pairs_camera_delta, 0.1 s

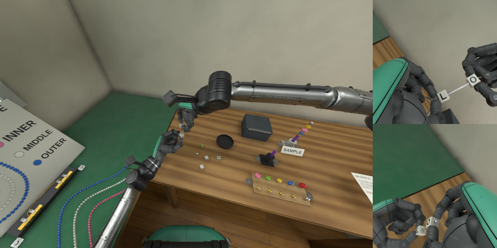R -13 10 454, -17 75 64, -34 -65 68, 3, tips 18 33 106, 19 59 108, 6 44 67, -10 40 60, -21 39 54. L -12 51 492, 95 -32 4, 26 69 -67, 0, tips 18 -37 106, 19 -55 108, 7 -44 67, -10 -42 60, -22 -41 54. Base. Head 0 38. Camera 1281, 0 -69 -72

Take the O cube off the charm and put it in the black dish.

R: position x=+3 y=-15 z=-13 rotation rx=-0.1 ry=+0.1 rz=-0.1 grip=-3 thumb thumb_x=+0 thumb_y=+2 thumb_z=-1 index index_x=+1 index_y=-4 index_z=-2 middle middle_x=+0 middle_y=+1 middle_z=-2 ring ring_x=+0 ring_y=+1 ring_z=-2 little little_x=+0 little_y=+0 little_z=-1 | L: position x=+0 y=+0 z=+0 thumb thumb_x=+1 thumb_y=-2 thumb_z=-1 index index_x=+0 index_y=+3 index_z=-1 middle middle_x=+0 middle_y=+0 middle_z=+0 ring ring_x=+0 ring_y=+0 ring_z=+0 little little_x=+0 little_y=+0 little_z=+0
